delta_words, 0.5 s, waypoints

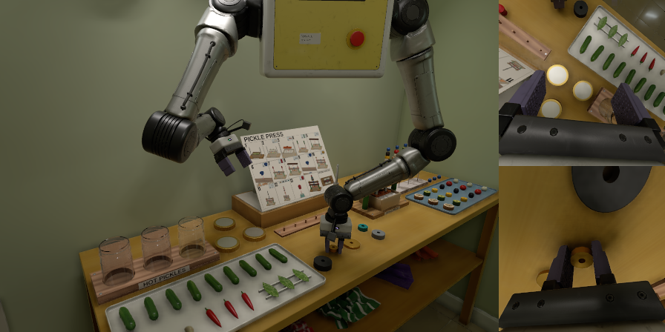R 278 573 899, 0 100 0, -98 0 19, 29. L -36 315 966, 52 79 -32, -50 -2 -86, 94. Base. Camera 594, 0 31 95, 100 0 0

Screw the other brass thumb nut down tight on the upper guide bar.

R right 103 up 104 away 139 close 29 L right 0 B500500500
